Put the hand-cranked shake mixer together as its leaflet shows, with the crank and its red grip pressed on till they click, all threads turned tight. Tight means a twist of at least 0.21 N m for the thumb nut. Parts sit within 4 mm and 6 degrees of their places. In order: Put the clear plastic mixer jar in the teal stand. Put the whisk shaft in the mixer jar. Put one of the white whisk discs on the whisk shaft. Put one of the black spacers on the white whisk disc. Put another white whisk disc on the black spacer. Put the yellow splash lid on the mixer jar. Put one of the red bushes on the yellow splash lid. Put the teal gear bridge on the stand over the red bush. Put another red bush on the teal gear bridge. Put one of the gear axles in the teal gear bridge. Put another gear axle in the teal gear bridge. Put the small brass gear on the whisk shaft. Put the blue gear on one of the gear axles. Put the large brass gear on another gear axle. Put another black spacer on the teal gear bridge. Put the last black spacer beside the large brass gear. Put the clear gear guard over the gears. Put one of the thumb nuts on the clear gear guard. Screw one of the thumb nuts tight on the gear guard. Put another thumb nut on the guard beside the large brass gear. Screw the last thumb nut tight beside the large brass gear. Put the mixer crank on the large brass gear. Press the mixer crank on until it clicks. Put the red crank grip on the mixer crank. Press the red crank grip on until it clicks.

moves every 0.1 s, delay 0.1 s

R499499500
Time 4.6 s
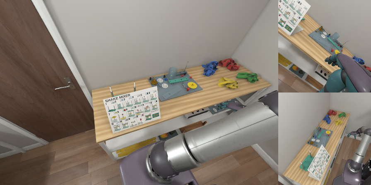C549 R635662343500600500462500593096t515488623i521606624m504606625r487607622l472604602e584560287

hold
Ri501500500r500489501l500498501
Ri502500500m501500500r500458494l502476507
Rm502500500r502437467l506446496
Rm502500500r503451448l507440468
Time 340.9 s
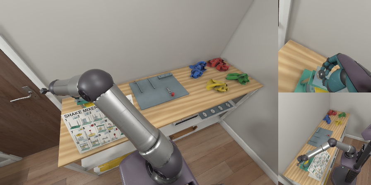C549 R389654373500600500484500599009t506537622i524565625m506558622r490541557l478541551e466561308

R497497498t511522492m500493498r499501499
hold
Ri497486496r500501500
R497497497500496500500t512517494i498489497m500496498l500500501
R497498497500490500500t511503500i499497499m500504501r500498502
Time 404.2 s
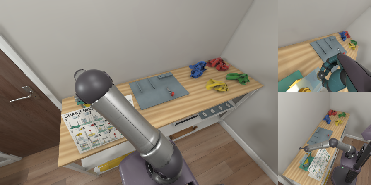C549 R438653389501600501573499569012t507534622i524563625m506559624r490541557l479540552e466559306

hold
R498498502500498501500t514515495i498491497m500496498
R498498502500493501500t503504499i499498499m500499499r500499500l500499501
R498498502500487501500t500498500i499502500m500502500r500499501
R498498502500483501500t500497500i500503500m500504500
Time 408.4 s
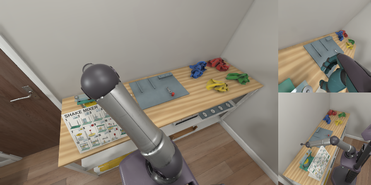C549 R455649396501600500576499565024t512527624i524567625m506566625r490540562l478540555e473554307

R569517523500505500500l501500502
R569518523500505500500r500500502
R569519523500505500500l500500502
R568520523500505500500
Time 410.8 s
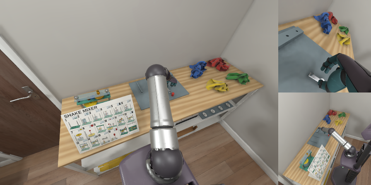C549 R568691437501600500593499538025t515527625i524567625m506567625r490540566l478540559e517589355

R501500499500500500500
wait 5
R499499499
hold
hold
hold
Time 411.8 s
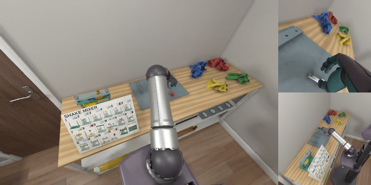C549 R568691437501600500593500538025t515527625i524567625m506567625r490540566l478540559e517590355

R499510498
R498520497500500501500
R498530497
R498530498
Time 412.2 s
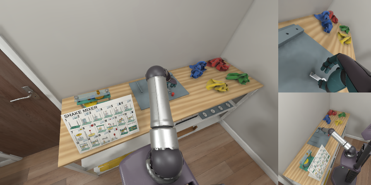C549 R567696437500600500593500538025t515527625i524567625m506567625r490540566l478540559e517593356

R499524499
R500514499t500506500i500495500m500495500
R500508499501500500500
Rt500505500i500494500m500495500
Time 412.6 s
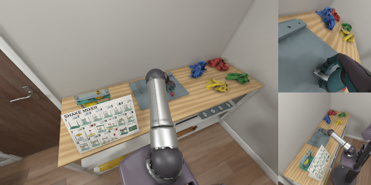C549 R567703437500600500593500538017t515531625i524563626m506563625r490540566l478540559e517597357

Rt500505500i500494500m500495500
Rt500505500i500494500m500495500
Rt500501500i500499500m500495500
Rt501507497i499496498m500497498
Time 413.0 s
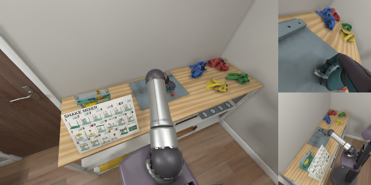C549 R567703437500600500593500538011t515533625i524559626m506559626r490540566l478540559e517598357

Rt501514495i498493497m500495497r500500497l500500498
Rt502519493i498491497m500493496l501500497
Rr500500497
R500498499r499500497l501501498
R500492499l500500498
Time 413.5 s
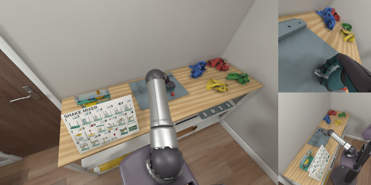C549 R567703437500600500593500538009t515535624i523558626m507559625r491540562l479540557e517598357

R500485499r500500497l500500498
R500476499
R500473499r500501497l500501498
R500478499e504485496
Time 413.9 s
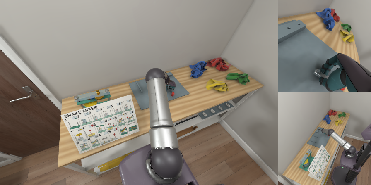C549 R567699437500600500593500538009t515535624i523559626m507559625r490540559l479540554e517594356

hold
Rm499492496r500501498l500501498
R500497499
hold
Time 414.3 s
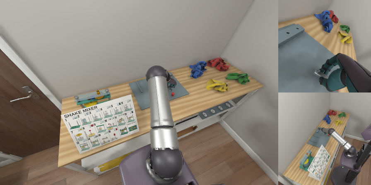C549 R567695437500600500593500538009t515535624i523559626m507559625r490542557l478541552e518591355

Rr499502499
R499497498500499500500
R491488496500495500500
R481477493500491500500
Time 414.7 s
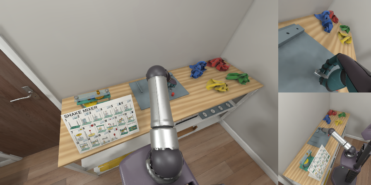C549 R567694436500600500592500539009t515535624i523559626m506559625r490543556l478542551e517590355

R465467487501486500500
R452463482501482500500
R442462478501479500500
R437464476500478501500
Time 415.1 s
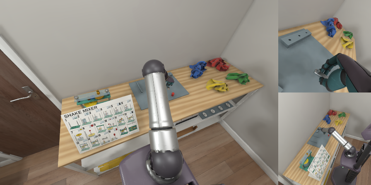C549 R554683432500600501584500554009t515535624i523559626m506559625r489543556l478542551e510576348

R435466475500478501500
R433468475500478501500
R433469475500477501500
R432470475501477501500
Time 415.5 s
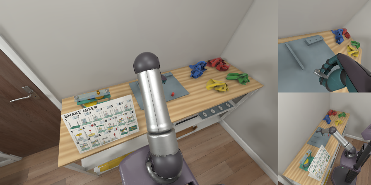C549 R533673425499600501568500573009t515535624i523559626m506559625r489543556l478542551e502563337

R433471475501477501500
R432472475500478501500e492470465
R432473475500478501500e496473466
R432474475500478501500e498475468
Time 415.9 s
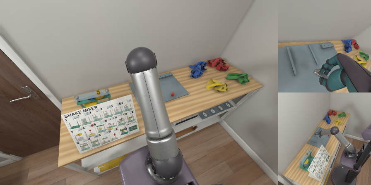C549 R512664417498600502548500588009t515535624i523559626m506559625r489543556l478542551e498553326

R432474475500477501500e500478469
R432475475500477501500e502480472
R431475475500477501500e503483474
R432476475500478501500e505485477
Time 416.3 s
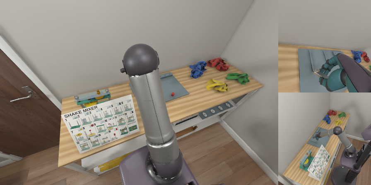C549 R490656410497600501525500597009t515535624i523559626m506559625r489543556l478542551e498546316

R431476474500478501500e506487480
R431477474500478501500
R431477475500477501500
R431478475500477501500
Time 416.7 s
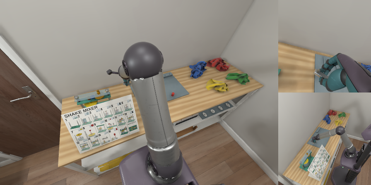C549 R468649402496600500501500600009t515535624i523559626m506559625r489543556l478542551e500542310

R431479475500477501500
R431481474500477502500
R430482474500478502500
R430484474500478502500t501516495
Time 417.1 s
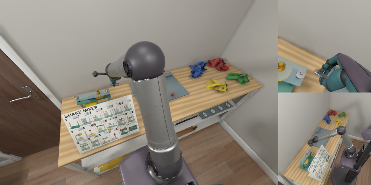C549 R446643394495600499477499597009t515535624i523559626m506559625r489543556l478542551e500541309

R430487475500478501500
R432491475500478501500
R443499479500481501500
R456505483500485501500
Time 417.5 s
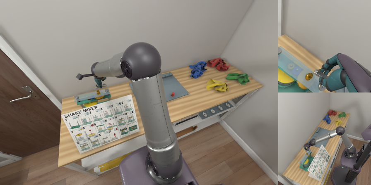C549 R424640386495600498455499589009t515535624i523558626m506559625r489543556l478542551e498544312

R474506490
R487504494500495501500
hold
R500500498500499501500
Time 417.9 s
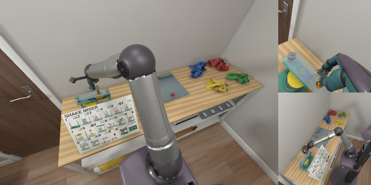C549 R417642384495600498448499585009t515535624i523558626m506559625r489543556l478542551e496546314

hold
hold
R501502493502500499500
R500505487503500497500e491498490
R500507486e490498490
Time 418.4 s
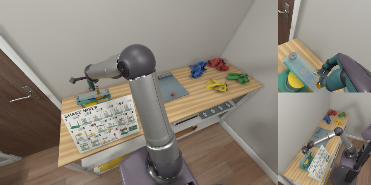C549 R417643383495600498447499585009t514535624i523558626m506559625r489543556l478542551e495545312

R500508491502500498500e492500495
R501509496
R501510498
R502510499
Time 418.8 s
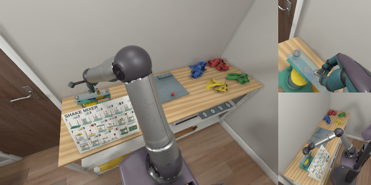C549 R417646380497600500447498585009t514535624i523558626m506559625r489543556l478542551e492545311

R502508499
hold
hold
hold
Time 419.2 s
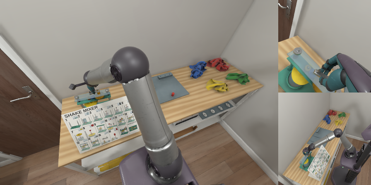C549 R417648380497600500447498585009t514535624i523558626m506559625r489543556l478542551e491546312

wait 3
R502499500
R503499500
hold
hold
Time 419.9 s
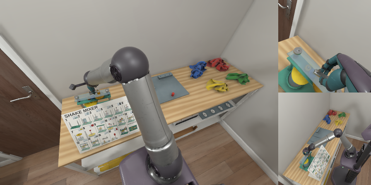C549 R417648380497600501447498585009t514535624i523558626m506559625r489543556l478542551e491546312

hold
Rt502513496i499494498m499495498
R502498499t501504499i500498499m500498499
Rt500499500i500501500m500501500
R502496499t500497500i500503500m500503500
R504490499t500495500i500505500m500505500
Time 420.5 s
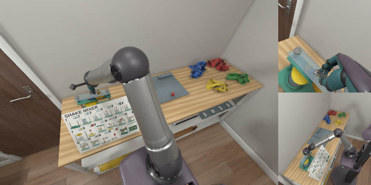C549 R417648380497600500447498585012t515533624i524560626m506560625r489543556l478542551e492546311

R508484499t500486500i500513500m500513500r500498504l501498503
R517484497t500489500i500511500m500510500r500499503l500499503
R525489496t500494500r500498506l501498505
R527496495r500499504l500500503
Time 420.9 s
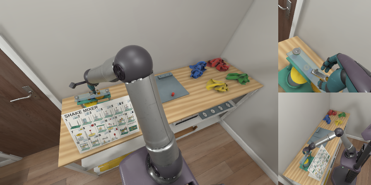C549 R420644380497600501447498585036t515521625i524572626m506572625r490542559l478540554e496543310

R524502495r500500504l500500503
R516506497r500500502l500500502
R509509498r500500502
R505510499r500500502l501500501
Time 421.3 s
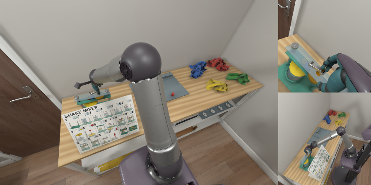C549 R426645379497600501447498585036t515521625i524573626m506572625r490541564l478540558e498542309

R502511499r500500502l501500501
R503513499
R503515499r500499501
R503515498m500502501l500499501
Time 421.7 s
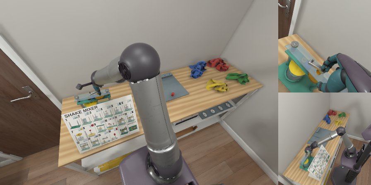C549 R426646380496600502447496585035t515521625i524572625m506571624r490541566l479540559e497542309

R503515498
Rm500503502
hold
Ri500502501
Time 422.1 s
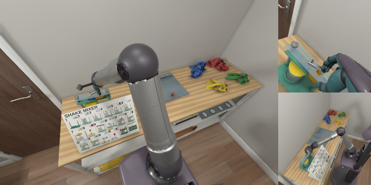C549 R426646380495600503447495585035t515521625i524571625m506571624r490540566l478539560e496542309

Rm500504503
R503513498i500503501
R503507498m501505503
R503501499
R500496503i501503501m501506503
R496493509
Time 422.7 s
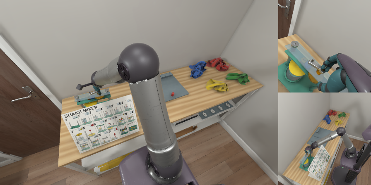C549 R427646380496600502447496585037t515521625i524573626m507572625r490540566l478539560e497542309

R492499513i500501500m500505502
R491507515i500499500m500502501
R494510511m499497499
R497509506t500506500i500493500m499490498
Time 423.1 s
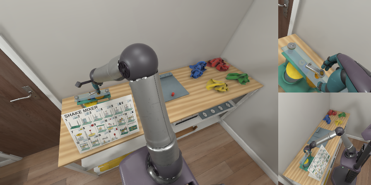C549 R424647383497600500447498585038t515521625i524574626m507576627r490540566l478539560e496545312

R500505502i500493499
R501503500i499493499m500493499
Rt500505500i500494500m500494500
Rm500495500
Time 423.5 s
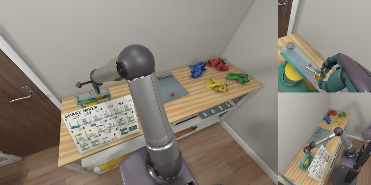C549 R424649384497600500447498585023t515528625i524565625m506565626r490540566l478539560e495545313

Rt500505500i499500500m500494500
Rt501502499i499498499m500498499
Rt501507498i499495499m500497498r500500498l501501499
Rt501509497i500494498m500496497r500500497l501500497
Rm500496498l501500497
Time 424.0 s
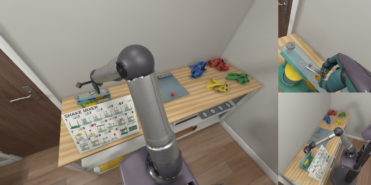C549 R424649384497600501447498585019t515529624i524564625m506563625r490540564l479539558e495545313

Rt501509498i499494499m500495499r500500497l501500497
R502498499r500500497
R502496499r500500497l500500498
R502495499r500500497l500500498
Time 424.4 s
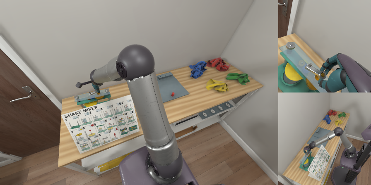C549 R424649384497600501447498585018t515529624i524563626m506562626r490540561l479539555e495545313

R501494499
Rt501510497i499494498r500501497l500501498
Rt501511497i499493498m500495498l500501498
Rt501513496m500495497
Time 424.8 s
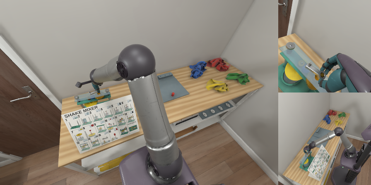C549 R424648384497600500447498585018t515530624i524564626m506562626r490540558l478540553e496545313

Ri499492497r500501499l500501499
Rl500501499
Rr500501499l500501499
hold
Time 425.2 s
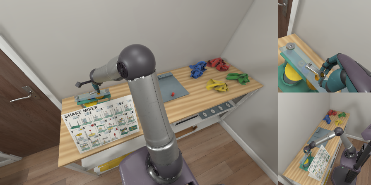C549 R424648384497600500447498585017t515530624i524563625m506562625r490541557l478541551e496545313

R502501500
R502503500t501509498i499494499m500496499r500501500
R502504499t500503499i500498499m500499499
Rt500499500i500501500m500501500r500499500
R502500499t500497500i500503500m500503500r500499500
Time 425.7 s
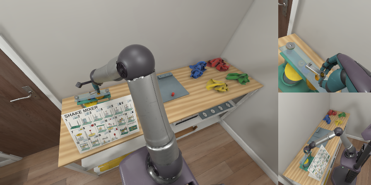C549 R424649384497600501447498585019t515529624i524564626m507562625r490542556l478541551e495545313

R502496499t500495500i500505500m500505500
R501484499t500493500i500507500m500509500r500500503l500499504
R504472500t500496500i500504500m500507500r500499503l500499503
R518470503500502500500m500503500r500499507l501498506
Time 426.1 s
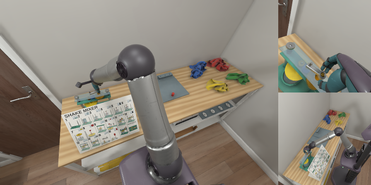C549 R424647384497600501447498585032t515523624i524571626m507570625r490541558l478541553e497544312

R535477507500505500500l501499504
R552492511500508500500l501499504
R562505514500510500500r500500502
R567514515500511500500r500500502
